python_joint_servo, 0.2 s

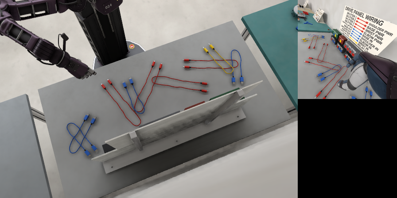R joints 33 115 -27 120 129 -49 5, 366 -315 1183, -6 32 -94, 98 19 0, 28, tips 13 11 104, 12 67 105, 5 36 62, -8 34 56, -18 33 50. Torso joints 724. Base. Camera 851 -386 2058, -24 19 -95, 66 75 -2
arm.servo_j([0.581, 2.010, -0.466, 2.086, 2.243, -0.857, 0.093])
arm.gripper.move(0.028)
arm.move_thumb(0.013, 0.011, 0.104)
arm.move_index(0.012, 0.067, 0.105)
arm.move_middle(0.005, 0.036, 0.062)
arm.move_ring(-0.008, 0.034, 0.056)
arm.move_little(-0.018, 0.033, 0.050)
torso.move(0.724)
base.move(0.000, 0.000, 0.000)

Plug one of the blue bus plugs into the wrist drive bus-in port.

arm.servo_j([0.579, 2.010, -0.463, 2.087, 2.242, -0.857, 0.095])
arm.move_ring(-0.009, 0.034, 0.056)
arm.move_little(-0.017, 0.033, 0.050)
base.move(-0.004, -0.051, 0.001)
